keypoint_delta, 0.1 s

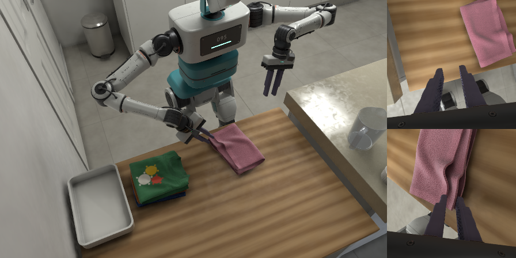R 48 1104 835, 56 80 22, -64 58 -50, 19. L 318 960 975, -12 94 -31, -93 -22 -30, 31. Base. Camera 1952, -2 78 63, 100 2 0

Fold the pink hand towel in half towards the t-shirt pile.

R515485509486516494476514487 L500500500504501501496499499 B500500500
